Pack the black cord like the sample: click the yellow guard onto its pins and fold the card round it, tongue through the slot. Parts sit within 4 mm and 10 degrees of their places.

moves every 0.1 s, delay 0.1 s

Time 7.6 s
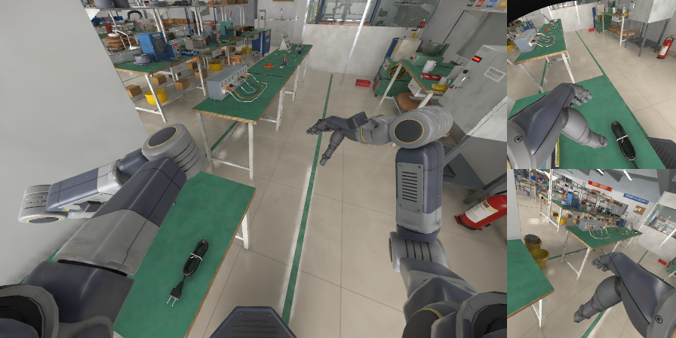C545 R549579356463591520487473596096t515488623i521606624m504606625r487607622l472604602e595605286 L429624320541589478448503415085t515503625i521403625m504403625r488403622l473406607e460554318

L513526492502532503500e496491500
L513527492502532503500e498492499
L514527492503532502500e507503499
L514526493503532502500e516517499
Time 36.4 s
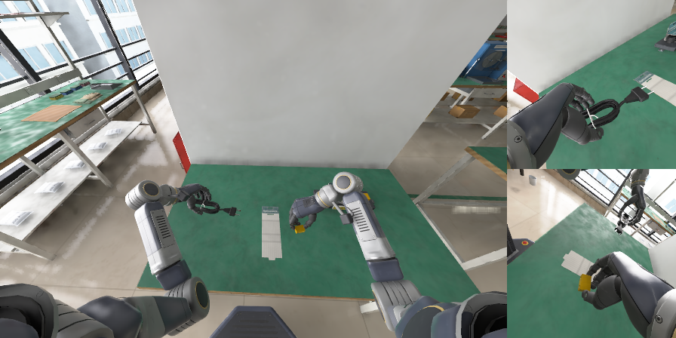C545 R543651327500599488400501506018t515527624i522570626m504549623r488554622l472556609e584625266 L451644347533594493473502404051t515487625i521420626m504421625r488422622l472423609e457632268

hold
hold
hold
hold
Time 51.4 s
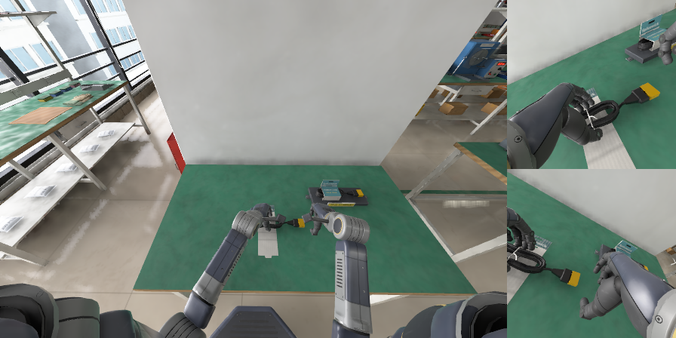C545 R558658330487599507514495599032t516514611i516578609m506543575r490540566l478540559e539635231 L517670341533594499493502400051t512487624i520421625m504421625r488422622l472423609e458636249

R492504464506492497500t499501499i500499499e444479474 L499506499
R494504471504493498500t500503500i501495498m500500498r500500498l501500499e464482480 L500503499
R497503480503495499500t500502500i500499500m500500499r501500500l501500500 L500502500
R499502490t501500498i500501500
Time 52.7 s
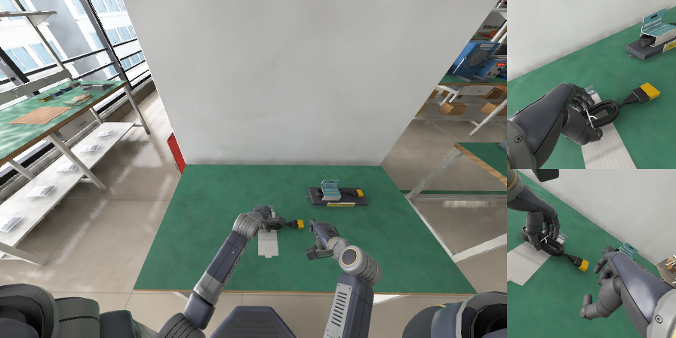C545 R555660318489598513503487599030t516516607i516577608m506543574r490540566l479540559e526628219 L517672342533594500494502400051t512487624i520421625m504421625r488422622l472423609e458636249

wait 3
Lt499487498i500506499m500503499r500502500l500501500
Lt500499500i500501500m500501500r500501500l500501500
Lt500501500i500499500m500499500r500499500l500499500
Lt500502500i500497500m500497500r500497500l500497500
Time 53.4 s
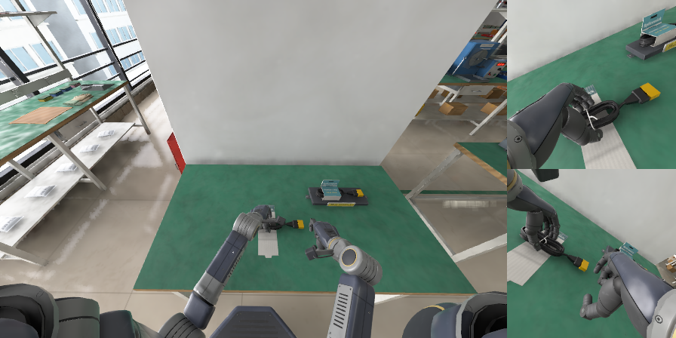C545 R555660318489598513503487599030t516516607i516577608m506543574r490540566l479540559e527628219 L517672342533594500494502400054t512490624i520421625m504421625r488422622l472423609e458636249

Lt500503500i500496500m500496500r500495500l500495500
Lt501506500i500493500m500493500r500492500l500490500
Lt502512500i500486500m500486500r500485500l500485498
Lt502518499i500483500m500480500r500479500l500483495
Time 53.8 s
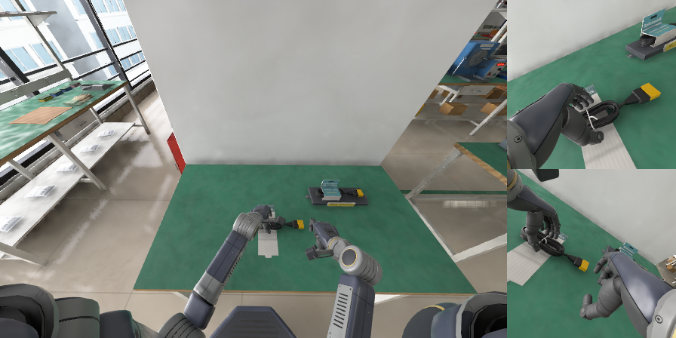C545 R555660318489598513503487599030t516516607i516577608m506543574r490540566l479540559e527628219 L517672342533594500494502400076t513499625i520408626m504408626r488408622l472408608e458636249

Lt502516499i501483499m500482500l501486495
Lr500491499
Lr500496499
Ll499497499
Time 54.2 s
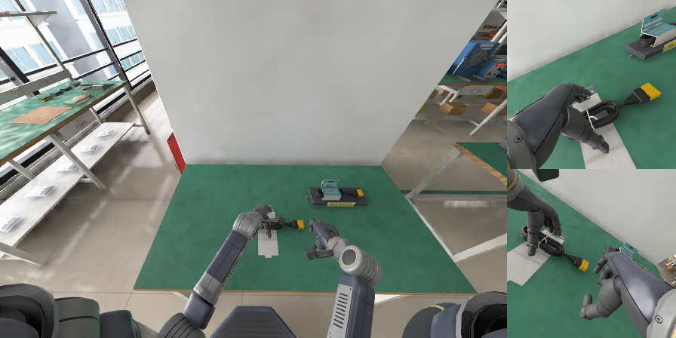C545 R555660318489598513503487599030t516516607i516577608m506543574r490540566l479540559e527628219 L517672342533594500494502400096t515512623i521394624m504394626r488395622l473398603e458636249

Ll499498499
Lr500499500
hold
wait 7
L500495499
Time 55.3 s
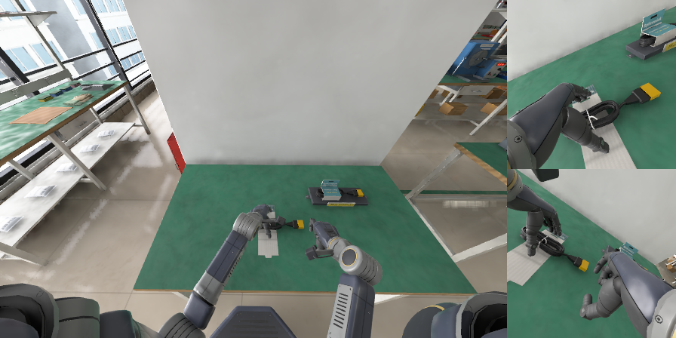C545 R555660318489598513503487599030t516516607i516577608m506543574r490540566l479540559e527628219 L517672342533594500494502400096t515512623i521394624m504394626r488393621l472396603e458636249

L500487499
Re505501498 L500484499
Re510502495
Re513502494
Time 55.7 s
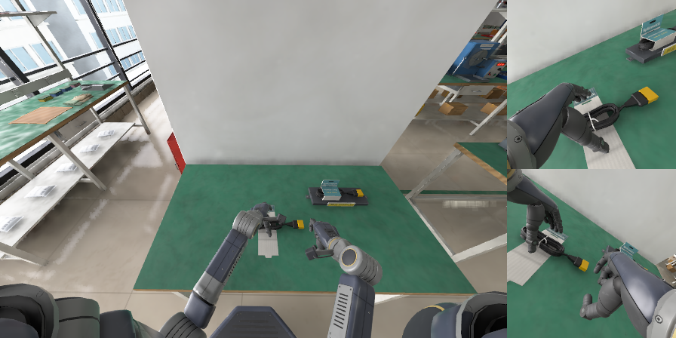C545 R555660318489598513503487599030t516516607i516577608m506543574r490540566l479540559e529628218 L518667341533594500494502400096t515512623i521394624m504394626r488393621l472396603e459636249

Re514502494 L500499499
Re514502494
R499500499e513501494 L499498499
R495501499500500499500e509499493 L496490499501506501500
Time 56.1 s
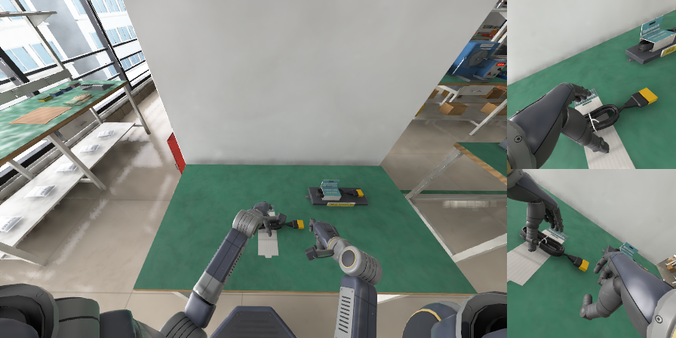C545 R555660318489598513503487599030t516516607i516577608m506543574r490540566l479540559e534629215 L518667341533594500494502400096t515512623i521394624m504394626r488393621l472396603e459636249

R490503497e505498492 L493483499502512503500
R481507496499500498500e500496489 L489488499503520504500
R474509495499500498500 L485497499504528505500
R471511494499500497500 L483501500505531506500
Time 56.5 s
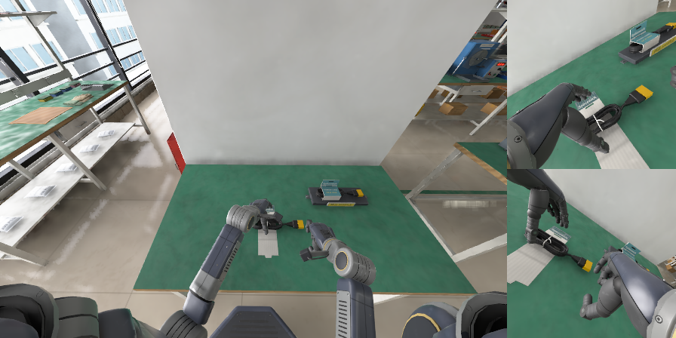C545 R549662317491599513503488599030t516516607i516578608m506543574r490540566l479540559e535627210 L514663341528596496471504404096t515512623i521394624m504394626r488393621l472396603e458635251

R470511494499500497500 L483502499506531505500
R470510495499500498500 L484502498506531504500
R471510494499500498500e500496493 L484502498507531504500
R471511494499500498500e504498494 L484502498508531503500
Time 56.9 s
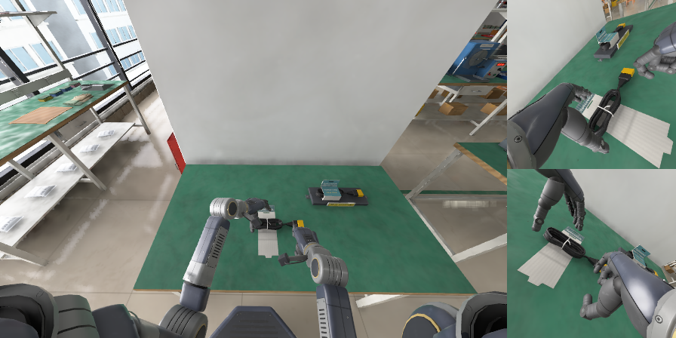C545 R535667315495599510503490599030t516516607i516578608m506543574r490540566l479540559e534624206 L505664341518598493427509433096t515512623i521394624m504394626r488393621l472396603e459635256

R470511494498499498500e503498497 L483502499508531502500
R471511495498500497500e505500500 L483502499507531501500
R472511495499500497500e505502501 L483503498507531500500
R475512495499500498500 L483503498507530499500
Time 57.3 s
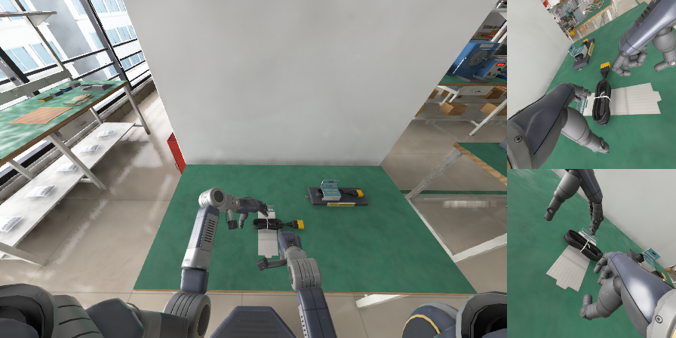C545 R524672313498600508502492600030t516516607i516578608m506543574r490540566l479540559e536625205 L499665341514599496406512468096t515512623i521394624m504394626r488393621l472396603e460633265

R479513496499500499500 L485503498507526499500
R487513498500500499500 L490507499505517499500
R494512500 L496513499502508500500
R498509500 L499514499
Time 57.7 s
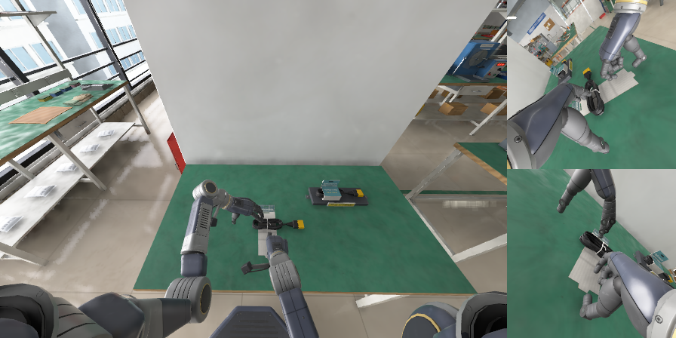C545 R516678312501600507502493600030t516516607i516578608m506543574r490540566l479540559e535625206 L494668341516599500401516501096t515512623i521394624m504394626r488393621l472396603e460631270

R500506500 L499512499
R501504500 L498510499500500500500
R501504500 L498511498
R501504501 L499511499
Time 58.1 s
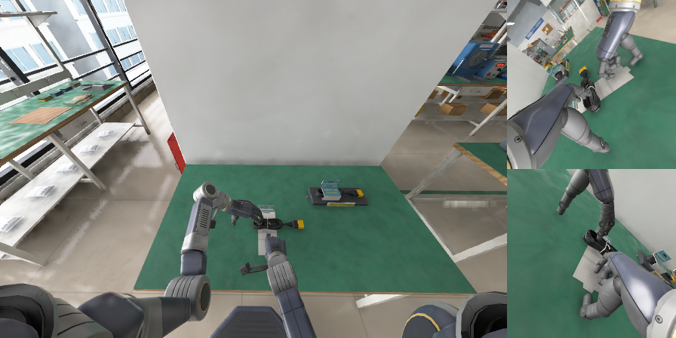C545 R516680313500600508502492600029t516516607i516578608m506543574r490540566l479540559e535625207 L493672342518598500402518503096t515512623i521394624m504391624r488393621l472396603e460631271

Lm499504502
Lm499505502
Lm499506502
Lm499507503
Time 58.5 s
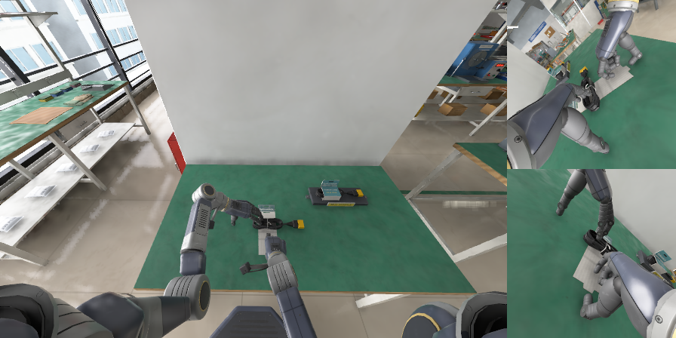C545 R516680313501600507502493600029t515516607i516578608m506543574r490540566l479540559e535625208 L493672342519598501402519503096t515512623i521393624m504390624r488393621l472396603e459631271

Li500502501m499508503
Rt501500500
Lm499509503
Lt500502499i500501500m500502501
Lt499510496m500501501
Lt499512495
L501508498t499510496i499498499
